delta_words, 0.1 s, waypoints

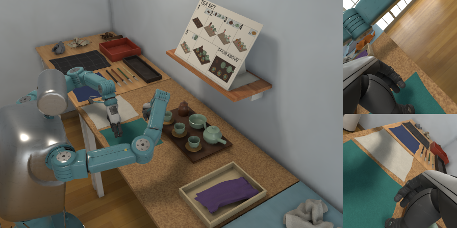R -102 1010 1330, 0 100 -1, -49 1 87, 34, tips 15 22 124, 21 71 125, 4 72 125. L -264 1011 1236, 0 100 0, -49 0 87, 35, tips 15 -22 124, 21 -71 125, 4 -72 126. Base. Camera 1098, 1 59 81, 100 -1 0

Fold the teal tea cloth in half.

R left 11 down 29 away 18 tipaway 1 cw 1 open 1t500499499i500501500m500500499 L left 11 down 29 away 17 cw 1 close 1t500500500i500499500m500499500 B501500500
